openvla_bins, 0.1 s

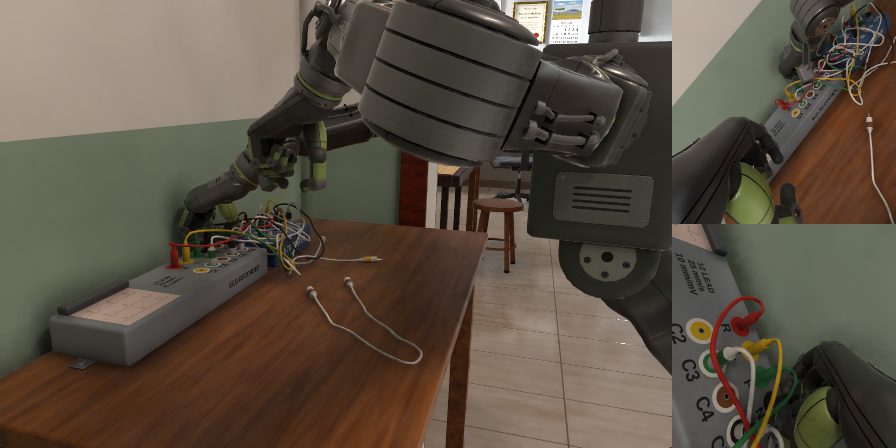R -234 36 1011, -17 88 44, -97 -6 -25, 1, tips 16 34 106, 18 56 109, 6 45 62, -10 43 56, -22 42 51. L -55 -39 727, 0 97 23, 77 15 -62, 13, tips 17 -27 107, 17 -67 108, 6 -43 74, -10 -40 66, -21 -39 59. Base. Camera 333, 1 -97 -23

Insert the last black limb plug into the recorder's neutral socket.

128 128 128 128 128 128 48 126 116 130 126 141 130 128 128 128 128 127 131 128 127 130 128 128 128 128 128 128 34 128 128 128 128 128 128 128 128 128 128 128 128 128 128 128 128 128 128
